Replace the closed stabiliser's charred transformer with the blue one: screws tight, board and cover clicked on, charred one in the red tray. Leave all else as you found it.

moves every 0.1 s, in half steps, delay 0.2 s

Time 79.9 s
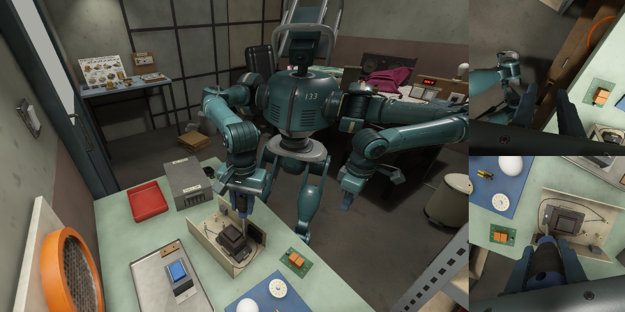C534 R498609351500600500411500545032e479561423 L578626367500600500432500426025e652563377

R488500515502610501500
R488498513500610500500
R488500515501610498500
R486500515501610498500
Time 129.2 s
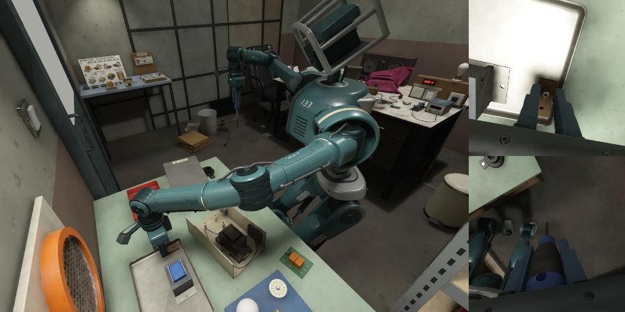C534 R497596505500600500469500595032e542558563 L434657356500600500447500585018e505582341

L507402504500502500500
L530420510500524500500
L567458522500562500500
L592484528501590498500
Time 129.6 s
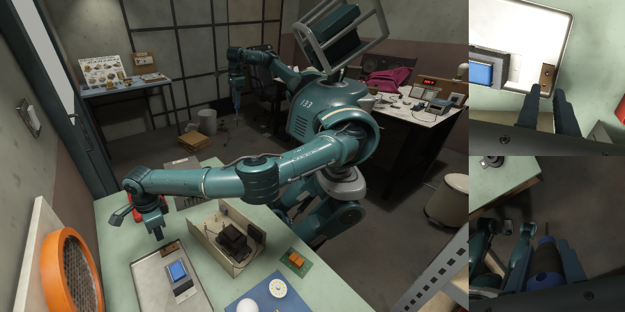C534 R497596505500600500469500595032e542558563 L437638357499600500453500588018e509573336

L605496532501600498500
L607500534502600499500
L607500534502600499500e555498454
L603502533501598498500e551496462
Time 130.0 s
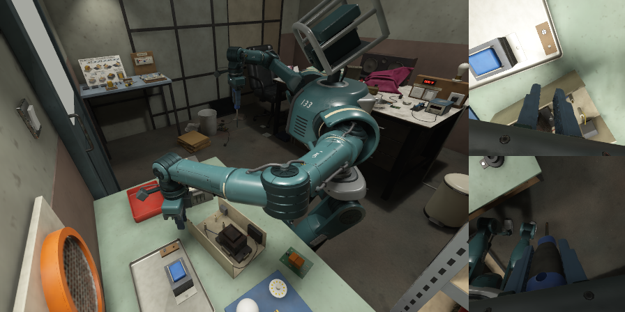C534 R497596505500600500469500595032e542558563 L459636364499600500521500598018e522571323

L599508532501598498500
L578522525501576498500
L544542514501538498500
L517548505
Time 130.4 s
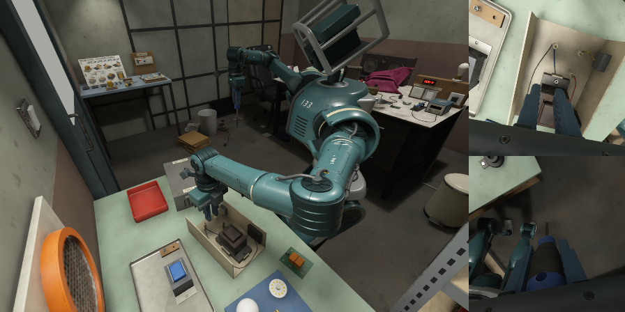C534 R497596505500600500469500595032e542558563 L479638370499600500577501563018e531572316

L506540502
L502522501
L500508500
hold
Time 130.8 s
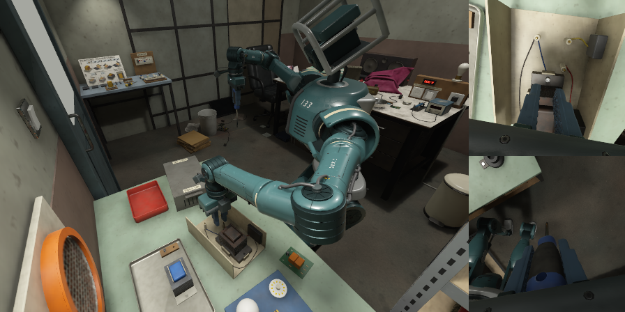C534 R497596505500600500469500595032e542558563 L481646370499600500580501560018e531574316

hold
L502510501
L502524501501500498500
L502536501
L502544501
